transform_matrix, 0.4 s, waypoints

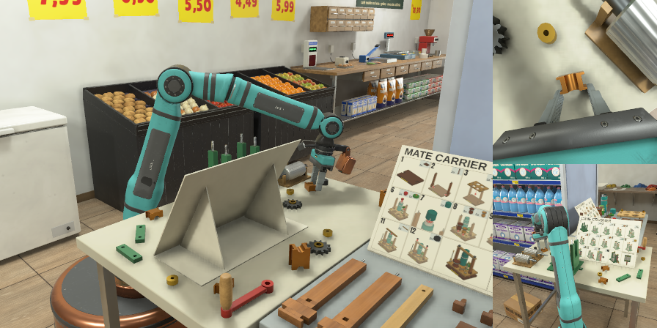R 651 319 840, -13 -12 -98, -65 76 0, 45. Base. Camera 1125 -1079 1401, -46 83 -31, 88 48 0
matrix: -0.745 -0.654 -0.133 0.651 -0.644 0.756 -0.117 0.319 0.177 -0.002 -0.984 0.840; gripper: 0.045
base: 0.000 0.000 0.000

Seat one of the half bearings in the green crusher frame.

matrix: -0.611 -0.784 -0.108 0.616 -0.772 0.620 -0.139 0.295 0.176 -0.001 -0.984 0.985; gripper: 0.036
